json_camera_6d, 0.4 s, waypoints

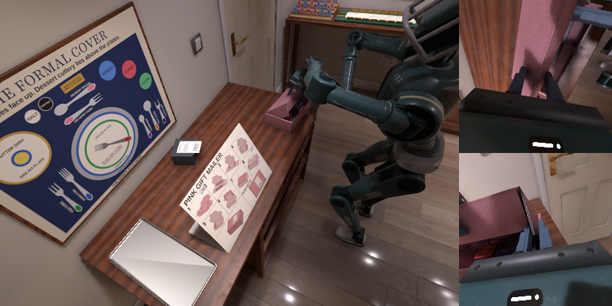R 411 -337 1378, -80 -28 53, 57 -65 51, 15. L 326 -292 1285, -23 47 86, 81 57 -9, 38. Base. Camera 978, -11 -64 -76
{"right": {"position": [0.411, -0.337, 1.378], "rotation": [-0.201, -0.709, -0.677, 0.571, -0.646, 0.507], "gripper": 0.015}, "left": {"position": [0.326, -0.292, 1.285], "rotation": [0.534, -0.675, 0.510, 0.814, 0.573, -0.094], "gripper": 0.038}, "base": [0.000, 0.000, 0.000]}

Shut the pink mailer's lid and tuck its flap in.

{"right": {"position": [0.439, -0.338, 1.365], "rotation": [-0.327, -0.687, -0.648, 0.559, -0.694, 0.453], "gripper": 0.028}, "left": {"position": [0.317, -0.294, 1.292], "rotation": [0.582, -0.655, 0.482, 0.772, 0.631, -0.074], "gripper": 0.038}, "base": [0.000, 0.001, -0.001]}
